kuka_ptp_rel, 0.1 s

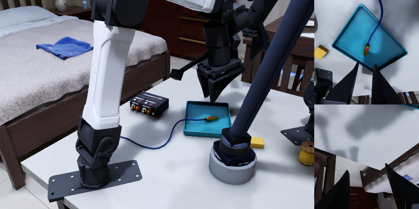R joints 16 -13 114 52 89 19, 328 -205 137, 43 14 -89, 1 99 16, 75. L joints 68 16 94 58 86 -16, 194 -30 86, 2 -23 -97, 100 10 -1, 30. Camera -409 287 442, 84 -23 -50, -28 -96 -1

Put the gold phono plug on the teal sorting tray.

L: PTP_REL {A1 -0.01, A2 -0.47, A3 -1.16, A4 1.81, A5 0.00, A6 -0.02}
